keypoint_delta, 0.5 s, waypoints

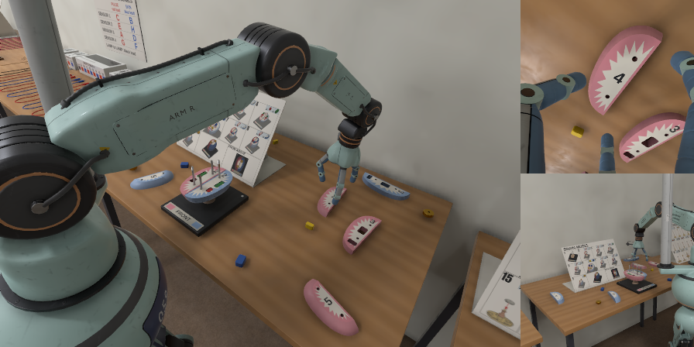R 248 527 700, -9 99 6, 80 11 -59, 111, tips 0 -34 147, 68 39 146, -68 39 147. Base. Camera 598, 2 58 81, 100 -4 0

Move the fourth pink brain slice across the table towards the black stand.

R500551500500501505506501498t500501500i501500500m500500500 B500500500
